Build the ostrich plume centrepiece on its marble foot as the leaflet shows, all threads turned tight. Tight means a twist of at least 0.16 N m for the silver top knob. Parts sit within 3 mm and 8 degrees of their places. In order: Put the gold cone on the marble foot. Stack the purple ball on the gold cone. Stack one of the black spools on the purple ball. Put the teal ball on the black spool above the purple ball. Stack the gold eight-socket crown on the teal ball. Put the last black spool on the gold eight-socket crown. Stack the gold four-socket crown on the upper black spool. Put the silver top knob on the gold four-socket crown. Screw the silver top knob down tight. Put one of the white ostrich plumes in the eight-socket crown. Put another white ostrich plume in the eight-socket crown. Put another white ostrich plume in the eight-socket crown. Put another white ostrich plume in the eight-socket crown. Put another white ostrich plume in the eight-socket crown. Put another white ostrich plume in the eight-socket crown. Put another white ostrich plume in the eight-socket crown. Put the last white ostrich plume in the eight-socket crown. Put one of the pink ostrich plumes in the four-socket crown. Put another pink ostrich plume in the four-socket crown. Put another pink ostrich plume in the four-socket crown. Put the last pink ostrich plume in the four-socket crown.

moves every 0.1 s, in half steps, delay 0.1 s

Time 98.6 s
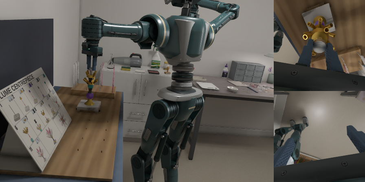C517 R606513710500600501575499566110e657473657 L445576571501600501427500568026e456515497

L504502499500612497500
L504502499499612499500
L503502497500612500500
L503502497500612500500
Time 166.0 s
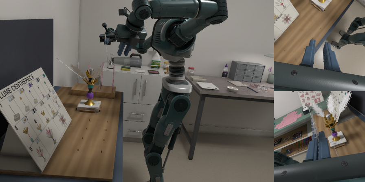C517 R450542638497524403403522508001e514555723 L489538489474583550588499547018e574486485

R417476416495516466500
R418494412493518467500
R421510409493518467500
R425524411493516467500e447496426
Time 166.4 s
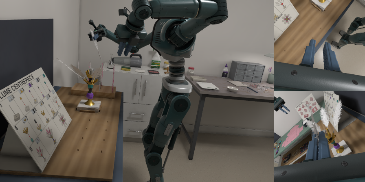C517 R432540620492521403413546517001e498554708 L489538489474583550588499547018e574486485

R427536409494516469500
R431546413493514470500
R434556413493514470500
R437562416493514473500
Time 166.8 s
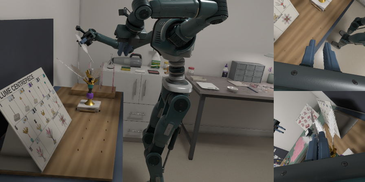C517 R419547603488519403426563522001e491554694 L489538489474583550588499547018e574486485

R444570421494512475500
R455572432494510480500
R469568443496508484500
R489554463
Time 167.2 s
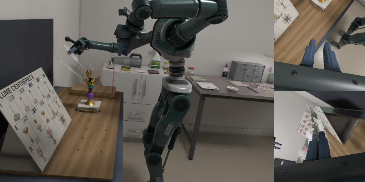C517 R408562585483517403440577523001e485553669 L489538489474583550588499547018e574486485

R503534480
R506518494500502500500
hold
hold
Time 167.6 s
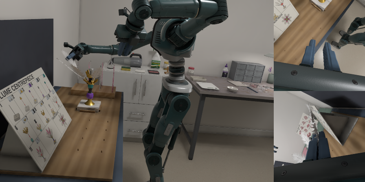C517 R408567582483516403441577524001e486554666 L489538489474583550588499547018e574486485

R500502500
hold
R501502499
R504504496
